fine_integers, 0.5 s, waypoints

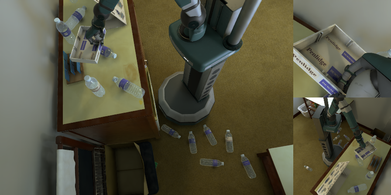R 497 -254 1137, -6 11 -99, 80 -59 -12, 0, tips 16 28 122, 20 41 111, 5 41 106. Base. Camera 505 504 2001, -8 -36 -93, -86 50 -12
49749,-25419,113729,-26954,-13513,143,0,1590,2770,12181,2025,4074,11083,511,4097,10614,0,0,0

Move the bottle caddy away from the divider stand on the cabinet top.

37402,-26694,110569,-27349,-12400,1118,0,1848,5693,10904,1816,3029,10163,531,3263,9803,-54,0,0
